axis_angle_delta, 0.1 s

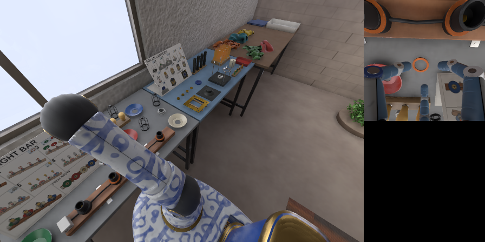R 508 36 896, 0 -1 -100, 48 88 -1, 61, tips 0 -38 140, 33 19 140, -33 20 140. Base. Camera -11 90 1600, 40 -51 -76, -78 -62 0

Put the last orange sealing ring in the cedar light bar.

position: 1.6 -1.0 -2.2; rotation: 0.22 -0.95 -0.20 0.7; gripper: 6.1; thumb: 0.0 -0.1 0.0; index: 0.0 0.0 0.0; middle: -0.1 -0.1 0.0
base: 0.0 0.0 0.0
